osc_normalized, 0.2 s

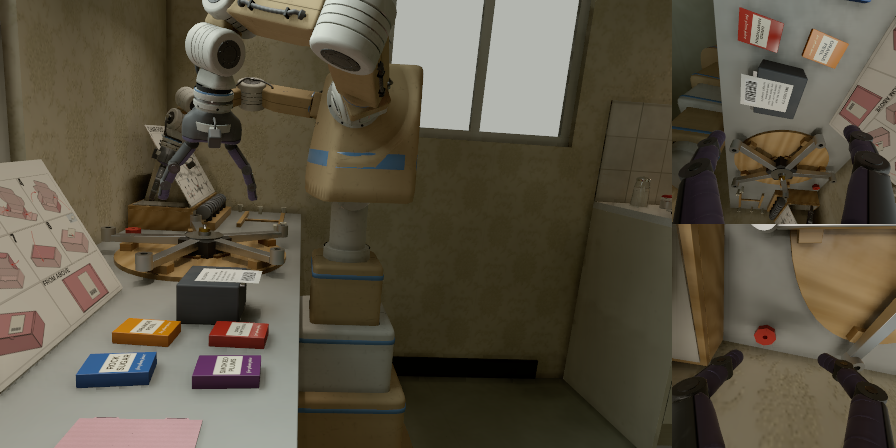R 587 -231 920, 31 13 -94, -27 96 4, 82, tips 0 -53 146, 0 46 146. L 290 393 1018, 9 -30 -95, 96 28 0, 126, tips 0 75 146, 0 -74 147. Base. Camera 131 1176 1125, -8 -98 -19, -100 7 6

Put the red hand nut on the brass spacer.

[0.229, -0.054, -0.211, 0.017, -0.142, 0.093, -0.05, 0.000, 0.031, 0.000, 0.000, -0.020, 0.000, 0.001, -0.002, 0.000, 0.000, 0.000, 0.000, -1.00, 0.000, 0.000, 0.000, 0.000, 0.000, 0.000, 0.000, 0.000, 0.000]
